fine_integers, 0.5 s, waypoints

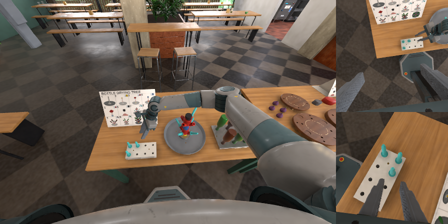R 499 138 159, -17 41 -90, 95 32 -4, 36. L 448 360 723, 0 0 -100, 0 -100 0, 128. Base. Camera 133 -3 819, 64 -5 -77, -7 -100 0
49911,13803,15871,-15957,-22122,-3305,3564,44751,36008,72273,31403,17,-26,12800,0,0,0

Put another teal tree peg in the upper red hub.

48518,17486,12284,-15464,-23029,-3336,3564,44736,35941,72285,31407,15,-25,12800,-1,0,0
